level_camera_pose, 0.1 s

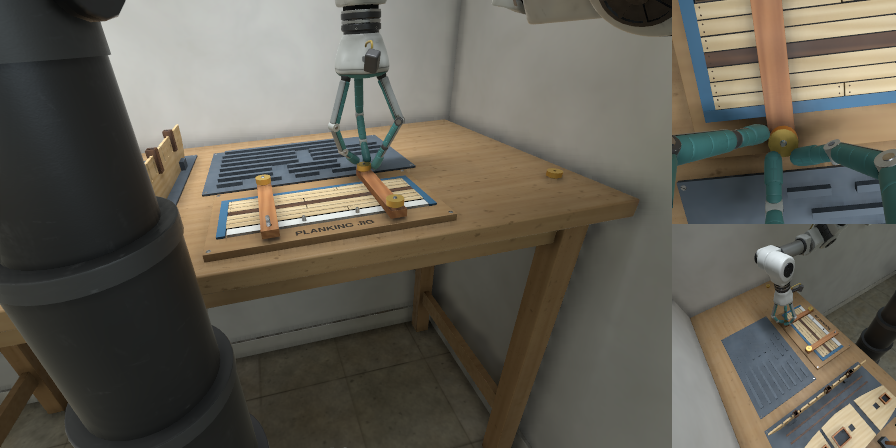R 38 205 592, 0 100 1, -92 0 40, 20, tips 0 -21 199, -2 14 193, -13 -3 195. Base. Camera 1070, -3 49 87, 100 6 0
R509551398500600501408500540020t500500500i500500500m500500500 B500500500

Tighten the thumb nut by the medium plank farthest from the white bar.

R510552397500600500408500540040t500496501i525505506m489514504
